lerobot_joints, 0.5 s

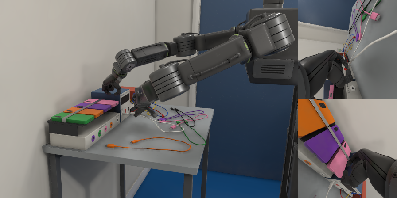R joints 80 4 -94 55 40 -81 57, 667 -71 966, -5 -42 -91, 99 -11 0, 6, tips 15 26 91, 15 54 92, 5 37 62, -8 34 55, -18 32 50. L joints 64 21 -95 80 71 -12 -48, 559 -80 882, 58 -25 -77, 16 97 -19, 0, tips 15 -31 91, 16 -46 92, 6 -37 56, -9 -35 50, -18 -34 45. Torso joints 783. Base. Camera 176 1079 1255, 26 -93 -24, -96 -27 1
{"right_j1.pos": 79.7, "right_j2.pos": 4.4, "right_j3.pos": -93.9, "right_j4.pos": 55.1, "right_j5.pos": 40.0, "right_j6.pos": -80.9, "right_j7.pos": 57.1, "right_grip.pos": 8, "right_thumb_x.pos": 14.5, "right_thumb_y.pos": 26.0, "right_thumb_z.pos": 91.0, "right_index_x.pos": 14.6, "right_index_y.pos": 53.5, "right_index_z.pos": 91.8, "right_middle_x.pos": 5.1, "right_middle_y.pos": 36.7, "right_middle_z.pos": 62.2, "right_ring_x.pos": -8.1, "right_ring_y.pos": 33.9, "right_ring_z.pos": 55.2, "right_little_x.pos": -18.1, "right_little_y.pos": 32.3, "right_little_z.pos": 50.2, "left_j1.pos": 63.8, "left_j2.pos": 20.8, "left_j3.pos": -95.3, "left_j4.pos": 80.1, "left_j5.pos": 70.9, "left_j6.pos": -12.2, "left_j7.pos": -48.2, "left_grip.pos": 0, "left_thumb_x.pos": 14.7, "left_thumb_y.pos": -30.8, "left_thumb_z.pos": 90.6, "left_index_x.pos": 15.9, "left_index_y.pos": -45.6, "left_index_z.pos": 92.1, "left_middle_x.pos": 5.6, "left_middle_y.pos": -37.2, "left_middle_z.pos": 56.4, "left_ring_x.pos": -8.5, "left_ring_y.pos": -35.0, "left_ring_z.pos": 50.2, "left_little_x.pos": -18.2, "left_little_y.pos": -33.9, "left_little_z.pos": 45.3, "t1.pos": 783.4, "forward.pos": 0.0, "left.pos": 0.0, "turn_left.pos": 0.0}

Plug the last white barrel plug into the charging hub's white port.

{"right_j1.pos": 79.7, "right_j2.pos": 4.5, "right_j3.pos": -93.9, "right_j4.pos": 55.3, "right_j5.pos": 40.0, "right_j6.pos": -81.1, "right_j7.pos": 57.1, "right_grip.pos": 8, "right_thumb_x.pos": 14.6, "right_thumb_y.pos": 25.9, "right_thumb_z.pos": 91.2, "right_index_x.pos": 14.7, "right_index_y.pos": 53.1, "right_index_z.pos": 92.5, "right_middle_x.pos": 5.0, "right_middle_y.pos": 36.9, "right_middle_z.pos": 62.4, "right_ring_x.pos": -8.8, "right_ring_y.pos": 33.8, "right_ring_z.pos": 54.7, "right_little_x.pos": -17.9, "right_little_y.pos": 32.3, "right_little_z.pos": 50.3, "left_j1.pos": 62.3, "left_j2.pos": 11.3, "left_j3.pos": -99.4, "left_j4.pos": 61.7, "left_j5.pos": 72.1, "left_j6.pos": -2.9, "left_j7.pos": -43.1, "left_grip.pos": 0, "left_thumb_x.pos": 14.7, "left_thumb_y.pos": -35.8, "left_thumb_z.pos": 88.6, "left_index_x.pos": 16.7, "left_index_y.pos": -40.6, "left_index_z.pos": 89.2, "left_middle_x.pos": 5.6, "left_middle_y.pos": -37.3, "left_middle_z.pos": 54.4, "left_ring_x.pos": -8.5, "left_ring_y.pos": -35.0, "left_ring_z.pos": 49.2, "left_little_x.pos": -17.8, "left_little_y.pos": -34.7, "left_little_z.pos": 44.5, "t1.pos": 782.9, "forward.pos": 0.0, "left.pos": 0.0, "turn_left.pos": 0.0}
